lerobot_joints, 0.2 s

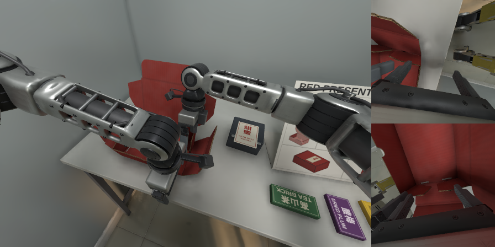R joints 78 11 -82 77 88 -94 -7, 442 7 97, -17 6 -98, 94 -29 -18, 101. L joints 94 25 -107 129 75 -75 -1, 305 49 79, 13 -4 -99, -95 29 -13, 104. Torso joints 372. Base. Head 3 43. Camera 120 4 470, 73 4 -69, 5 -100 0
{"right_j1.pos": 78.4, "right_j2.pos": 10.7, "right_j3.pos": -81.7, "right_j4.pos": 77.3, "right_j5.pos": 87.7, "right_j6.pos": -94.4, "right_j7.pos": -6.8, "right_grip.pos": 92, "left_j1.pos": 94.2, "left_j2.pos": 25.2, "left_j3.pos": -107.4, "left_j4.pos": 128.6, "left_j5.pos": 75.2, "left_j6.pos": -75.2, "left_j7.pos": -1.1, "left_grip.pos": 94, "t1.pos": 371.8, "forward.pos": 0.0, "left.pos": 0.0, "turn_left.pos": 0.0, "pan.pos": 2.8, "tilt.pos": 43.4}

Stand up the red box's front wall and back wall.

{"right_j1.pos": 79.5, "right_j2.pos": 11.3, "right_j3.pos": -85.4, "right_j4.pos": 81.5, "right_j5.pos": 85.7, "right_j6.pos": -91.3, "right_j7.pos": -3.4, "right_grip.pos": 93, "left_j1.pos": 93.9, "left_j2.pos": 24.9, "left_j3.pos": -107.7, "left_j4.pos": 126.9, "left_j5.pos": 77.0, "left_j6.pos": -74.7, "left_j7.pos": -2.8, "left_grip.pos": 94, "t1.pos": 368.2, "forward.pos": 0.1, "left.pos": 0.0, "turn_left.pos": 0.0, "pan.pos": 2.8, "tilt.pos": 43.4}
